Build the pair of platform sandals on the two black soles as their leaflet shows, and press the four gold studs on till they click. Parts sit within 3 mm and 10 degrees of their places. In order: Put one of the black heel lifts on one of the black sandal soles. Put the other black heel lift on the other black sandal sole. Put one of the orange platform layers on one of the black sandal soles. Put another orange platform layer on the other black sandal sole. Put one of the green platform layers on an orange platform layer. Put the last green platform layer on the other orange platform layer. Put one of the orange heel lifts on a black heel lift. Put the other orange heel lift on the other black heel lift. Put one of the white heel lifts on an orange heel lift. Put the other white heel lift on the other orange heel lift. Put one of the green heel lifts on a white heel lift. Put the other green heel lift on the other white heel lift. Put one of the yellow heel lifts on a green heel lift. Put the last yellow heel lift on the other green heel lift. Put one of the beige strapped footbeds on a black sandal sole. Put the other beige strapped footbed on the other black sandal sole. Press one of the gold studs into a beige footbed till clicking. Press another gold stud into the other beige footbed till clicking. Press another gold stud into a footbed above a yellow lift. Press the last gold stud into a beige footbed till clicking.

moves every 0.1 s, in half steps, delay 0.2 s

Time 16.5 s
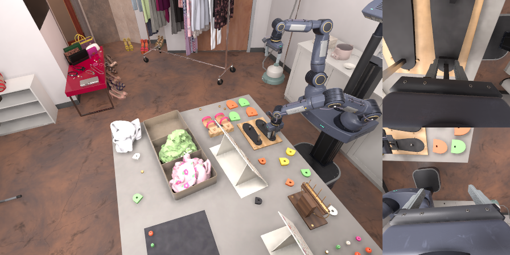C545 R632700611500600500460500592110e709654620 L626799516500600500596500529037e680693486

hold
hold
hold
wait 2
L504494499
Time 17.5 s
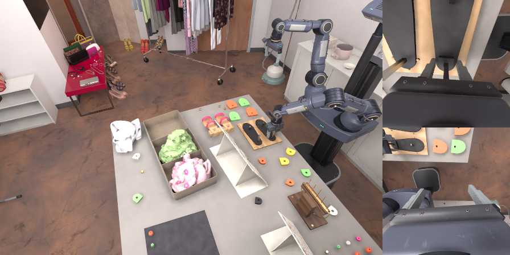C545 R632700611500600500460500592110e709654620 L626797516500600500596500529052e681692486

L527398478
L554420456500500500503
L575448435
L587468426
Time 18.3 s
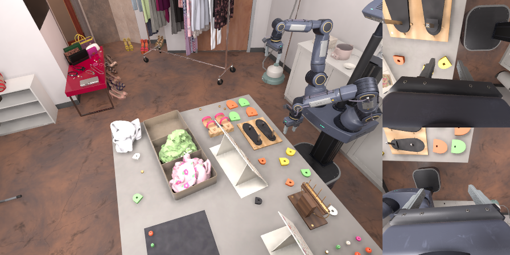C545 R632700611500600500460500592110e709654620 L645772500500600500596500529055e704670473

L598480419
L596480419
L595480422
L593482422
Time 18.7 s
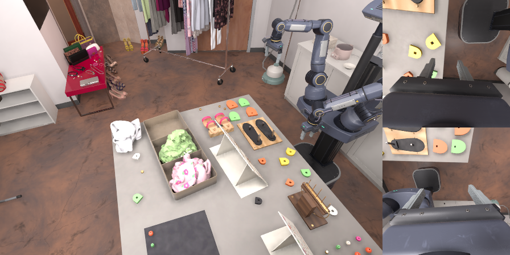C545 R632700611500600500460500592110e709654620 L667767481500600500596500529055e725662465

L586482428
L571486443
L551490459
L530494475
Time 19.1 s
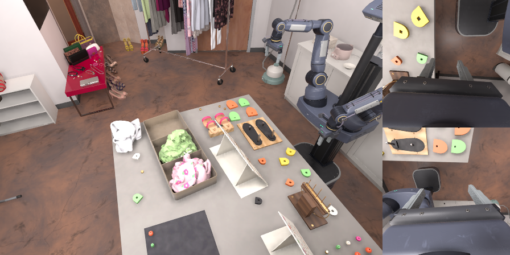C545 R632700611500600500460500592110e709654620 L685764465500600500596500529055e745657465

L516496489
hold
L502498499
hold
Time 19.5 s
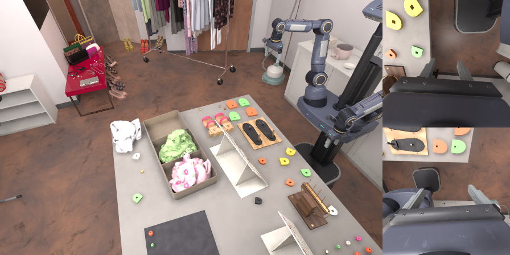C545 R632700611500600500460500592110e709654620 L691763461500600500596500529055e752656467

hold
B499498501
B498494504
B496489508
B494484511
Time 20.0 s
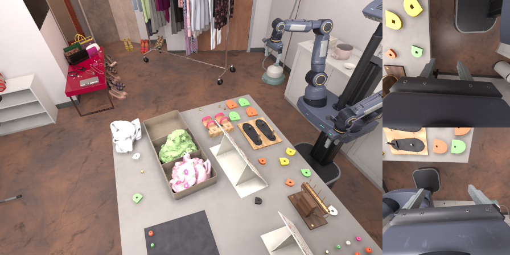C545 R632700611500600500460500592110e709654621 L691763461500600500596500529055e752656467

B491479514
B490475516
B489470519
B487466522
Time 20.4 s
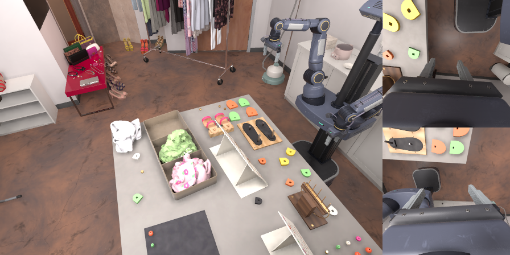C545 R630700615500600500457500590110e707654626 L694763467500600500595500533055e755656474

B486462525
B485459528
B483455530
B481450533
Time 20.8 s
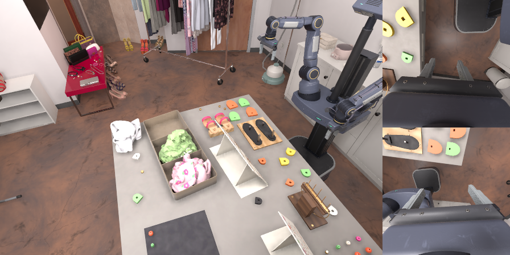C545 R625700623500600500451500587110e701654638 L699763479500600500592500539055e759656490

B481447535
B480444537
B479441538
B477437541
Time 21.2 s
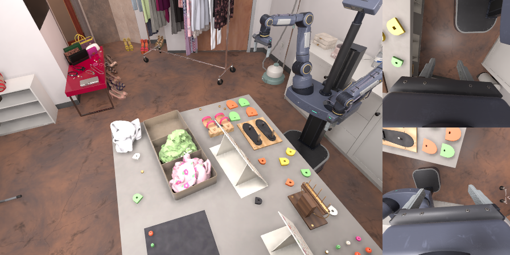C545 R617700633500600500443500582110e692654655 L705763498500600500588500548055e763656513

B477435543
B476433544
B476432545
B475430546
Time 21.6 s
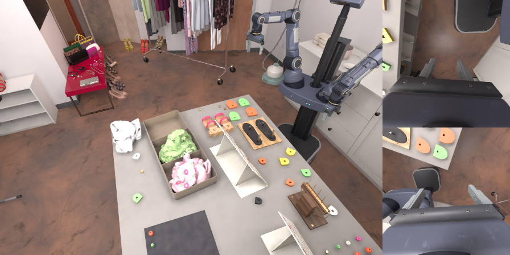C545 R606700645500600500433500574110e677654676 L709763521500600500581500558055e765656543

B475429547
B474427548
B474427548
B474427548
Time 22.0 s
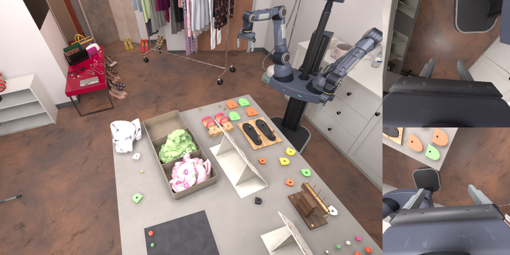C545 R592700656500600500424500564110e659654696 L711763547500600500573500569055e764656576

B475428547
B475427548
B475428547
B475428547
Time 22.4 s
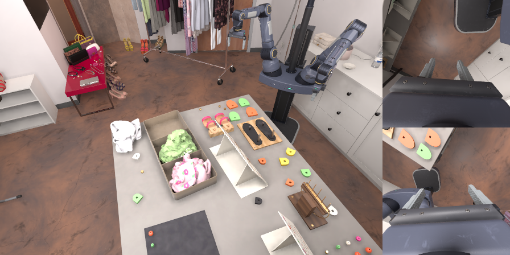C545 R576700666500600500415500553110e636654715 L709763575500600500562500578055e757656611

B476431545
B476432545
B476434544
B477437542
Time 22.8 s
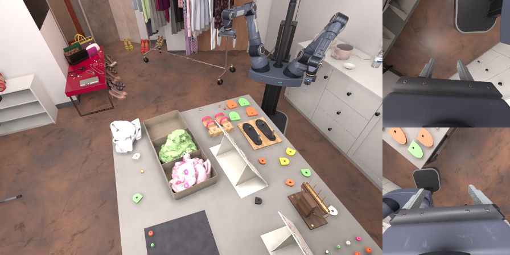C545 R558700673500600500409500541110e612654730 L703763601500600500551500586055e746656643

B478437541
B479441539
B480445537
B480446535
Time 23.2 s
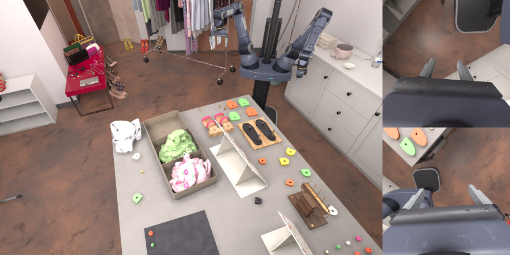C545 R543700677500600500404500529110e588654740 L695763624501600500540500592055e732656671

B481450533
B483454530
B485459527
B486463524
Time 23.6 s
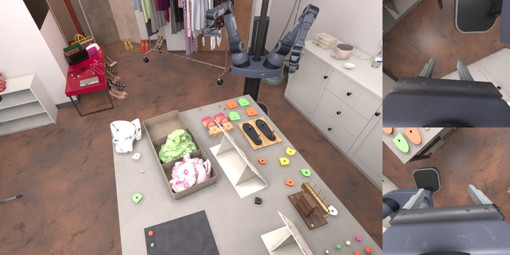C545 R529700679500600500402500520110e567654747 L686763642501600500531500595055e718656693

B487467522
B489471520
B491475517
B493480513
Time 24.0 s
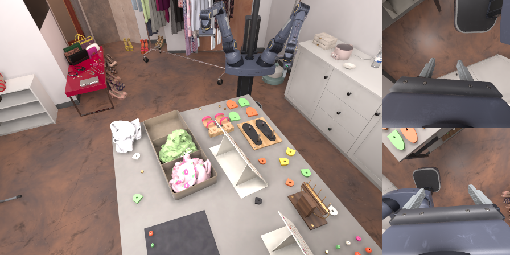C545 R520700680500600500401500513110e552654750 L679763653501600500524500597055e706656708

B494484510
B496490507
B497494504
hold
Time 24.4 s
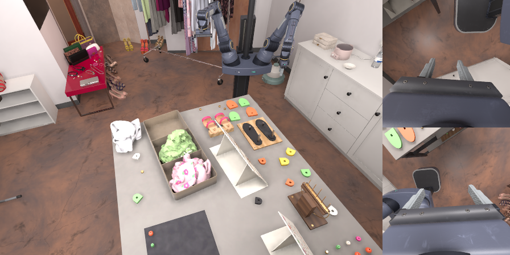C545 R515700680500600500400500509110e544654751 L675763659501600500520500598055e699656715

hold
hold
hold
hold
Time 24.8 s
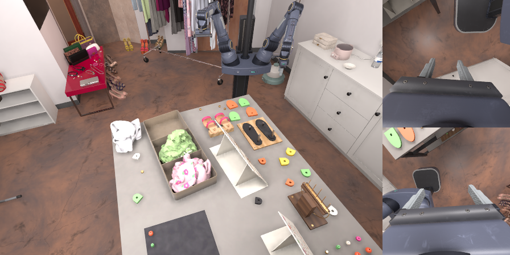C545 R515700680500600500400500509110e542654752 L675763660500600500520500598055e698656717

hold
B501498501
B502494502
B503488503
B505483503
B506479505
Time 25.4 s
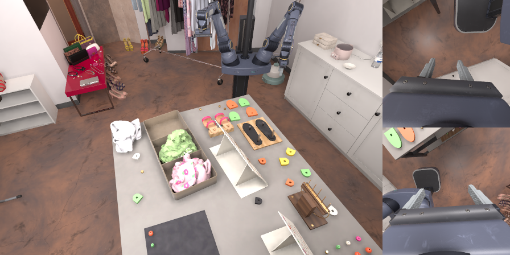C545 R514700679500600500400500508110e541654751 L674763660500600500520500598055e697656717

B508474506
B509469508
B511463509
B512459510
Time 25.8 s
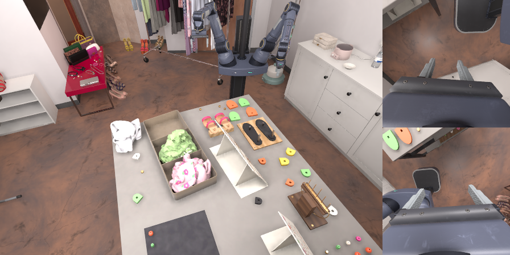C545 R506700676500600500400500507110e533654748 L667763659500600500518500598055e689656716

B514456510
B515453511
B516449513
B517444514
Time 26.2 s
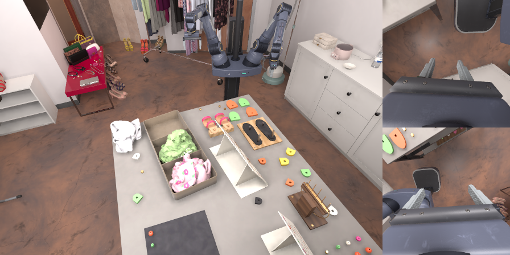C545 R491700669500600500400500504110e516654742 L652763657500600500515500599055e673656714

B518440514
B518439515
B520436516
B521433516
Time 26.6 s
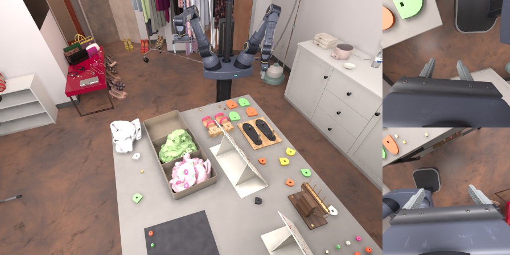C545 R474700660500600500400500501110e493654733 L635763653500600500512500599055e651656711

B522430517
B521430517
B522428517
B523428518
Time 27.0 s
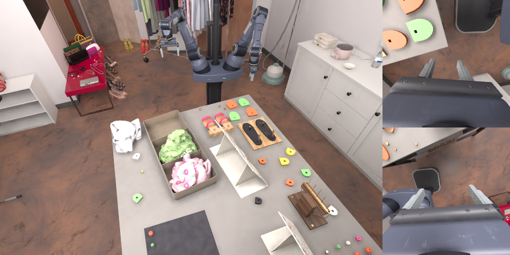C545 R450700647500600500400500496110e466654721 L612763648500600500507500600055e624656706

B523427518
B523427518
B523425518
B523426518
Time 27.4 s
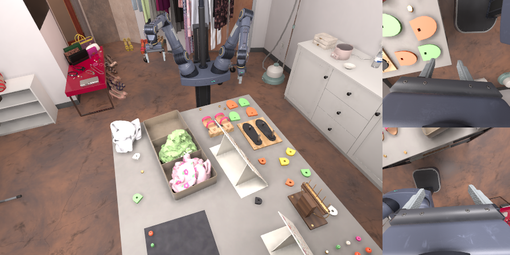C545 R425700632500600500400500491110e437654706 L586763640501600500502500600055e596656700

B522427517
B522428518
B522430517
B522431517
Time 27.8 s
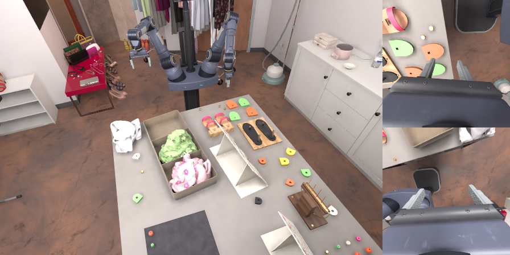C545 R397700612500600500401500485110e407654689 L557763630500600500496500600055e567656691

B521434516
B520435516
B519439515
B517442514
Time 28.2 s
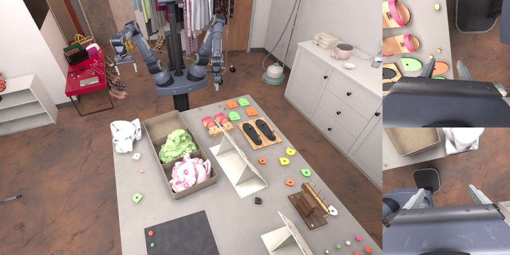C545 R374700594500600500402500480110e381654671 L533763620500600500491500600055e540656682

B517444513
B516448512
B514453511
B513456511
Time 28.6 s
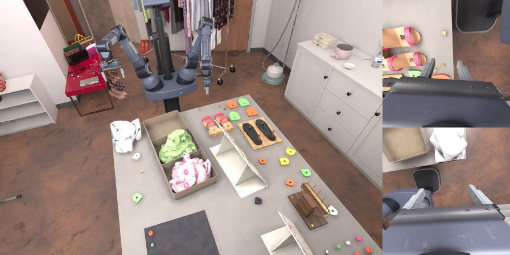C545 R356700578500600500403500476110e359654656 L513763611500600500487500599055e518656673

B512462510
B511465509
B509469507
B508473506
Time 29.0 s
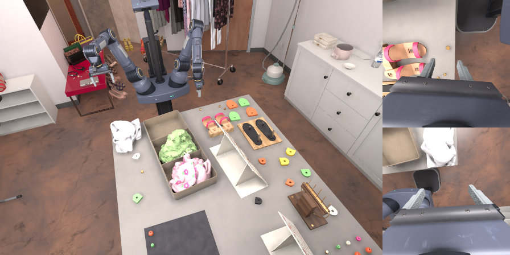C545 R343700567500600500404500473110e343654643 L500763605501600500485500599055e501656666

B506479505
B505484504
B503489503
hold
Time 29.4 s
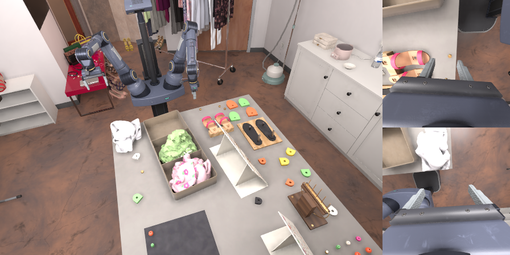C545 R335700559500600500404500471110e334654636 L491763599501600500482500598055e491656661

hold
hold
hold
hold
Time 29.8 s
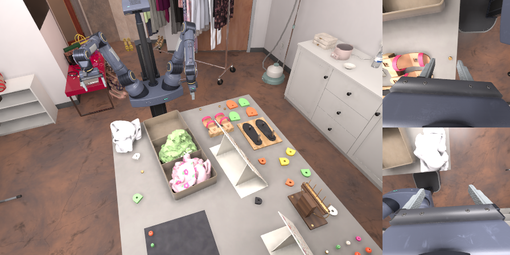C545 R332700556500600500404500471110e331654634 L488763598500600500482500598055e489656660

hold
hold
hold
R510500491498498499461
R524502475496494499500
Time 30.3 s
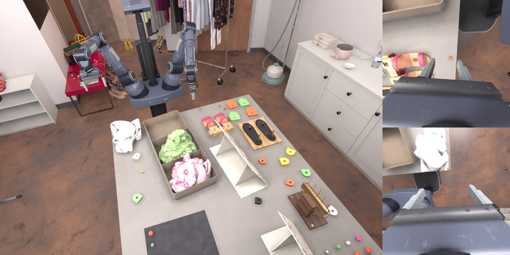C545 R332700556500600500404500471110e331654634 L488763598500600500482500598055e489656660

R546508448491486496500
R563510427486482495500
R574512415484480494500
R578512414484480494500
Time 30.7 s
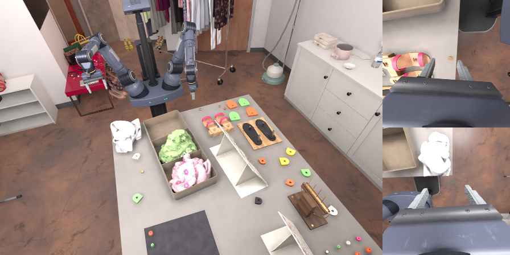C545 R339702548502600496407500464085e331654629 L488763598500600500482500598055e489656660

R578512414485480492500
R579510412485478490500
R577510412485478490500
R577510412485478490500
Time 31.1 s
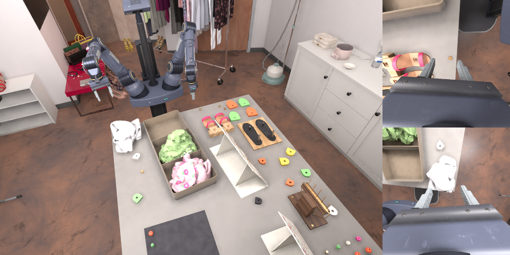C545 R355704529508599486413500451071e333656615 L488763598500600500482500598055e489656660

R568510425485482492500
R558508438488486493500
R538502458492490494500
R522500475495494495500
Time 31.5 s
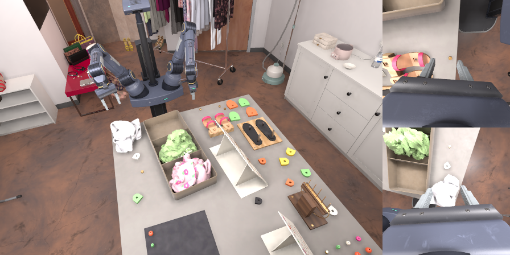C545 R371707512517596478421500439071e337660600 L488763598500600500482500598055e489656660

R509500489
hold
hold
hold
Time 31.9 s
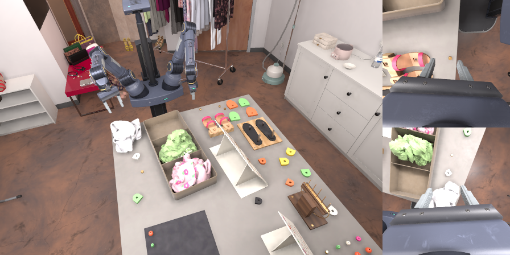C545 R375707506520595476423500436071e339662594 L488763598500600500482500598055e489656660

hold
hold
R499496504
hold
R499498504
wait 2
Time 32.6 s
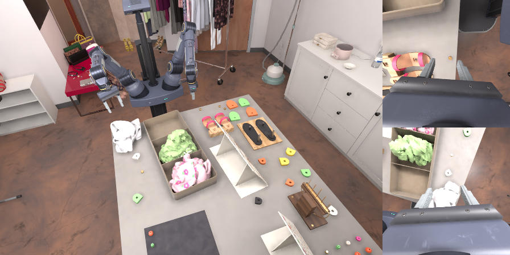C545 R375707507520595476423500436071e339662595 L488763598500600500482500598055e489656660

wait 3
R499518498501506502500
R502542493503514503500
R506576486507528504500
R511600480510538506500
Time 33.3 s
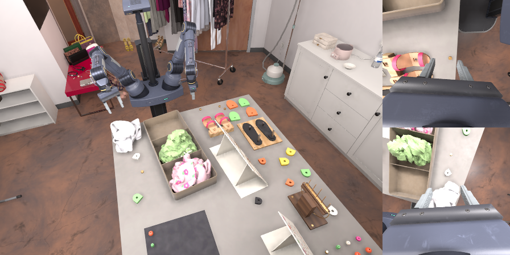C545 R375710506518595476421500438071e339662595 L488763598500600500482500598055e489656660

R510618476512542507500
R512624476512546505500
R512624476512546505500
R513624478511546503500
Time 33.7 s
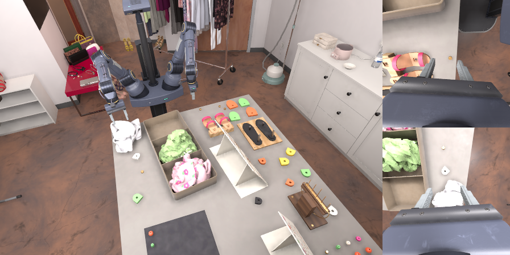C545 R377729502510597480409500458071e343665587 L488763598500600500482500598055e489656660

R513624478513546503500
R513624478513546501500
R513624478513546501500e534574435
R513618478512544499500
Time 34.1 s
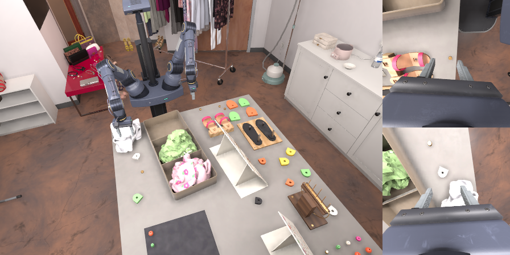C545 R380759496501599489400500495071e351675575 L488763598500600500482500598055e489656660

R514610482512540497500
R512592484508534498500
R507566490506526498500
R505538495504516499500
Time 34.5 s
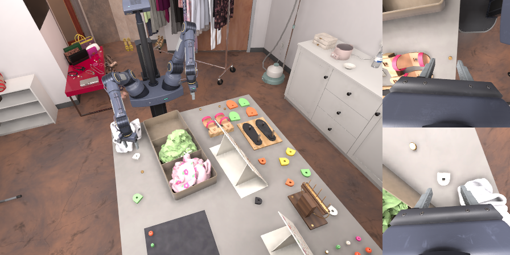C545 R382781492499600497403500523071e358691562 L488763598500600500482500598055e489656660

R501514498
R500504500
hold
hold
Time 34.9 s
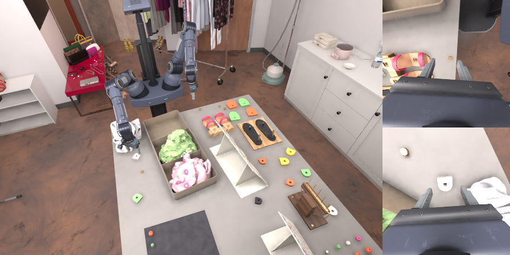C545 R384791490500600501407499536071e361699557 L488763598500600500482500598055e489656660

hold
R502514501499502498500
R503534503
R503550503498502499500
R502554501498502501500
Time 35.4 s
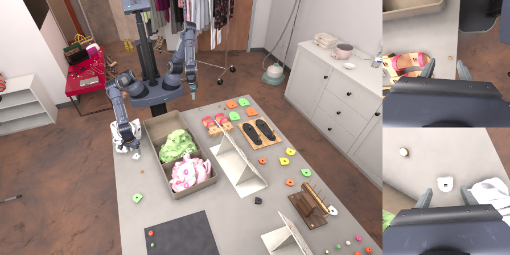C545 R384793490500600500407500536071e361700557 L488763598500600500482500598055e489656660

R501546502
R501528502500502500460
R499510502500500500460
R499502502500500500460
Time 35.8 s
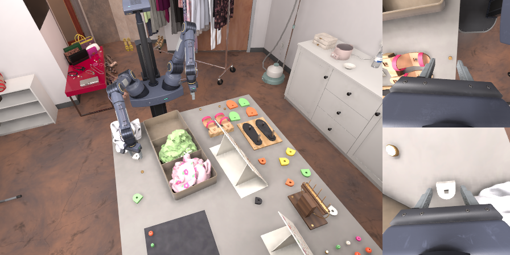C545 R384803490500600500407500537071e362705555 L488763598500600500482500598055e489656660

R501498502500500500460
R501498502499500498460
R501498502499500498490
R499496502498500501490
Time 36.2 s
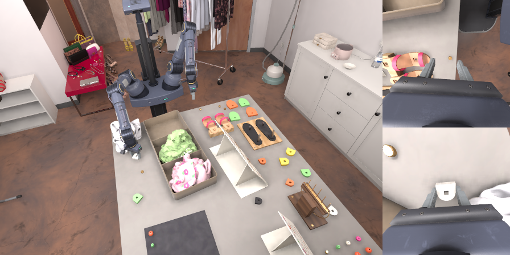C545 R384804490500600500407500537046e363706555 L488763598500600500482500598055e489656660

R501478502498500501490
R501452502500500500500
R499416502
R499390502
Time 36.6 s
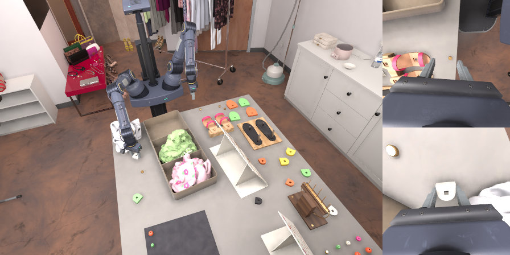C545 R385802490500600499407501537046e362705555 L488763598500600500482500598055e489656660

R501370502
R501368502
R499374502
R499394502
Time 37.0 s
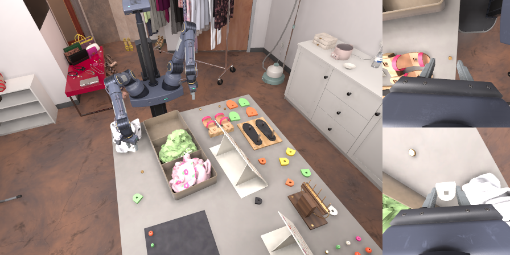C545 R385782490500600499407501537046e361694560 L488763598500600500482500598055e489656660

R498422501
R501452502
R499478502
hold
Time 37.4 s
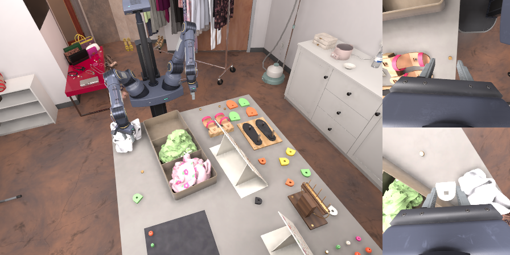C545 R385759490500600499407501537046e361687564 L488763598500600500482500598055e489656660

hold
hold
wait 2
B498495500
B495485500
